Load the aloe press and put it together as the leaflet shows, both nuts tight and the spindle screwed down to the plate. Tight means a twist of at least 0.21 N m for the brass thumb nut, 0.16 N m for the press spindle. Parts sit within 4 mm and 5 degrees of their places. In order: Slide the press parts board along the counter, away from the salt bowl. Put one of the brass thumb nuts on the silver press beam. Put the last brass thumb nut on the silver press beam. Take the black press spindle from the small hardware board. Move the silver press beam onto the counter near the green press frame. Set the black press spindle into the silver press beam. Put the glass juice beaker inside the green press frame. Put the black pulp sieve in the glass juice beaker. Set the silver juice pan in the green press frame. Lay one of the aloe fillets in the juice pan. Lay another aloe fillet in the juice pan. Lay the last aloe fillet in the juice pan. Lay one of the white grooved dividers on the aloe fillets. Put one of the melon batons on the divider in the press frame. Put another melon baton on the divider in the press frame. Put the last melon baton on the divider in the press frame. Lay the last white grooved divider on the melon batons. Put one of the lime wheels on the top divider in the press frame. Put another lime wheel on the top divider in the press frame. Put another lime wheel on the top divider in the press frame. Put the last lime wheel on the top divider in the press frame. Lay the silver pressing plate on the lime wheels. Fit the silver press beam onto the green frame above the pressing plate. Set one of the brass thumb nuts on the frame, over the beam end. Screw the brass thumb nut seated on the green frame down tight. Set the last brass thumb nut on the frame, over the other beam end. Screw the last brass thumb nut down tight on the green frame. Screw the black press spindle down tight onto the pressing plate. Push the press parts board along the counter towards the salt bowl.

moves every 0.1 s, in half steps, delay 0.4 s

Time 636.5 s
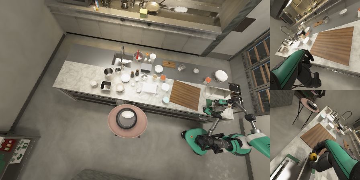C568 R854922368500600500401500516026t515526625i523568625m506567625r490540566l479539560e939893313 L777897333500600500550500414027t516482606i517424607m506457574r490460566l479461559e753877239

Rt504535486i498487495m499485493r500500497
Rt504537485i498484495m499483493r500500497l501500497
Rt503532487i498485495m500485494r500500497
Rt501524492i498488497m500489496r500500497l501501498
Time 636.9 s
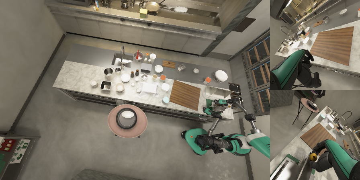C568 R854922368501600500401500516024t515526625i524565625m506565625r490540566l479539560e939892313 L777897333500600500550500414027t516482606i517424607m506457574r490460566l479461559e753877239

Rt501525491r500500497l500500498
Rt501529489i498487496m500487495r500500497l500500498
Rt502532487i498485495m500486494r500501497l500500498
Rt503535485i498483494m500484493l500501498
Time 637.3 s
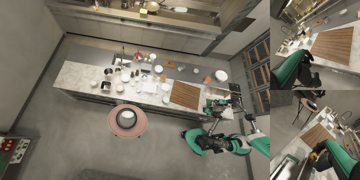C568 R854922368500600500401500516021t516529624i524565625m506564625r490540562l479539556e939893313 L777897333500600500550500414027t516482606i517424607m506457574r490460566l479461559e753877239

R498500500500508500500r500501498l500501498e508492499
R498500500500524500500t502535485r500501498l500501498
R498498498500536500500
R498500500500542500500
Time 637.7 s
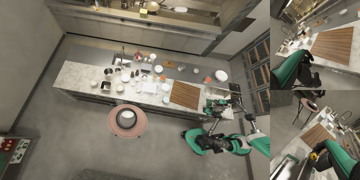C568 R854922368500600500401500516021t516528624i524565625m506564625r490540558l479540554e939893313 L777897333500600500550500414027t516482606i517424607m506457574r490460566l479461559e753877239

R498500500500544500500t506535484m499484492r499502499l500501499
R500500502500544500500
R500500502500544500500
R500498502500544500500t511535485m500483492
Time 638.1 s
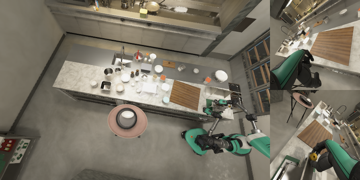C568 R854922368500600500406500533020t513528624i525564625m506564625r490541556l478541551e942891313 L777897333500600500550500414027t516482606i517424607m506457574r490460566l479461559e753877239

R499498504500544500500
R499498504500544500500
R500498502500540500500t513535485e491482503
R500498502500530500500
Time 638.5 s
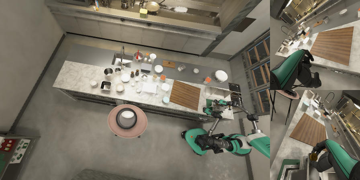C568 R854922368500600500420500559019t510529624i525563625m505564625r490543556l478542551e945890313 L777897333500600500550500414027t516482606i517424607m506457574r490460566l479461559e753877239

R499498504500520498500t515535485
R500498502500516498500
R500500500500496500500t517535484i496486494
hold
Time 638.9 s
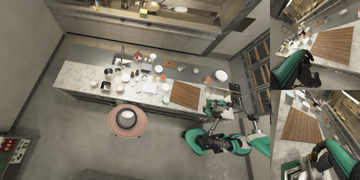C568 R853922368500600500439500579019t509529624i525563625m506565625r490543556l478542551e945888313 L777897333500600500550500414027t516482606i517424607m506457574r490460566l479461559e753877239

hold
hold
Rt516536484i496484494
Rt511524492i497490497m499488495
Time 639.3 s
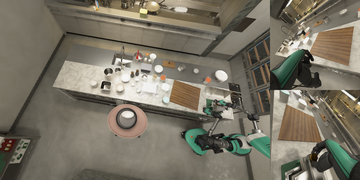C568 R853922368500600500441500580020t510529624i525563624m506565625r490543556l478542551e944887313 L777897333500600500550500414027t516482606i517424607m506457574r490460566l479461559e753877239

Rt503506499i500497499m500497499
Rt499500500i501500500m500501500
Rt500499500i500501500m501501500
Rt500499500i500502500m500502500
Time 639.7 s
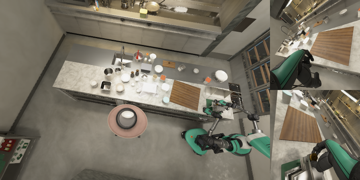C568 R853922368500600500440500580020t512529624i524563624m506565625r490543556l478542551e945887313 L777897333500600500550500414027t516482606i517424607m506457574r490460566l479461559e753877239

R500500500500502500500t501499499i500503500m500502500
Rt502493499i500508500m500507500r500499502l500499501
Rt504490500i499511501m500510500r501496504l501497503
Rt503493501i499507501m500507500r500499505l501498506
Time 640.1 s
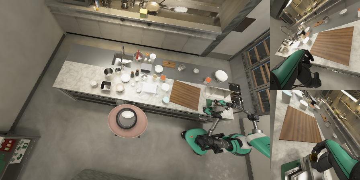C568 R853922368500600500440500580025t510526624i525565625m506567625r490543556l478542551e945887313 L777897333500600500550500414027t516482606i517424607m506457574r490460566l479461559e753877239

Rt502498501m500502500r500499503l500500504
R502494500t501501500r500501505l500500503
R502480500t501501500
R500466500l501500502
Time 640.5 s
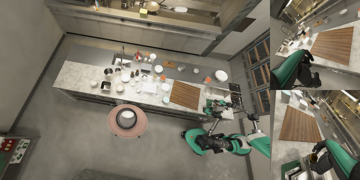C568 R853922368500600500441500581041t513518624i524575625m506575625r490540559l478540553e945887313 L777897333500600500550500414027t516482606i517424607m506457574r490460566l479461559e753877239

R498462500r500500502
R500468500l500500502
R500480500r500499501
Rr500499501
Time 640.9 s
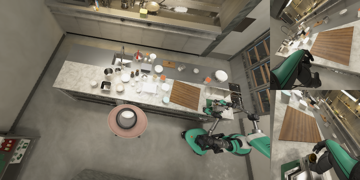C568 R853920368500600500441500581042t514518624i524576626m506575625r490541564l478540557e945887313 L777897333500600500550500414027t516482606i517424607m506457574r490460566l479461559e753877239

Rl501499501
hold
hold
R500486498
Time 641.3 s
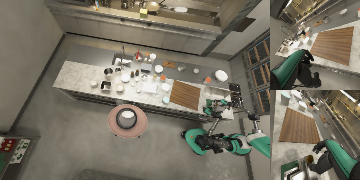C568 R853914368500600500441500581042t515518624i524576626m506575625r490541566l478540559e944884313 L777897333500600500550500414027t516482606i517424607m506457574r490460566l479461559e753877239

R500464498
R502436500
R506412499t500499500i500501500m500501500e491456496 Le500500500
R527412497500486500500t500494500i500506500m500507500e511460494
R554426493500468500500t500488500i500512500m500512500
R585456489500450500500t500488500i500512500m500512500
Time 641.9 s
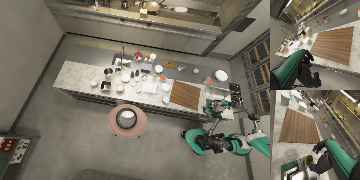C568 R853912368500600500441500581042t515518624i524576626m506575625r490540566l479539560e943883313 L777897333500600500550500414027t516482606i517424607m506457574r490460566l479461559e753877239

R606478486500438500500
R599512489500442500500
R573538491500456500500
R538552494498476500500
